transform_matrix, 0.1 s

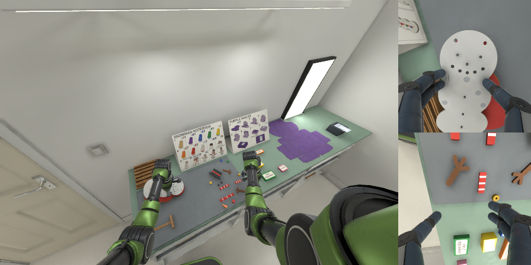R 497 -455 938, 14 -8 -99, 95 30 11, 86, tips 0 -52 146, 12 51 147, -12 51 147. L 572 74 942, 28 -8 -96, -95 14 -29, 68, tips 0 42 145, 12 -43 147, -12 -44 147. Base. Camera 116 -19 1819, 72 -16 -68, -21 -98 0
right matrix: -0.291 0.946 0.142 0.497 0.949 0.304 -0.079 -0.455 -0.118 0.111 -0.987 0.938; gripper: 0.086; thumb: 0.000 -0.052 0.146; index: 0.012 0.051 0.147; middle: -0.012 0.051 0.147
left matrix: -0.153 -0.948 0.278 0.572 -0.988 0.138 -0.076 0.074 0.033 -0.286 -0.958 0.942; gripper: 0.068; thumb: 0.000 0.042 0.145; index: 0.012 -0.043 0.147; middle: -0.012 -0.044 0.147
base: 0.000 0.000 0.000

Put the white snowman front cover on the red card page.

right matrix: -0.292 0.946 0.142 0.497 0.949 0.305 -0.079 -0.454 -0.118 0.111 -0.987 0.938; thumb: 0.000 -0.052 0.145
left matrix: 0.100 -0.983 0.155 0.575 -0.994 -0.107 -0.037 0.070 0.053 -0.150 -0.987 0.938; gripper: 0.053; thumb: 0.000 0.024 0.143; index: 0.012 -0.030 0.145; middle: -0.012 -0.031 0.146
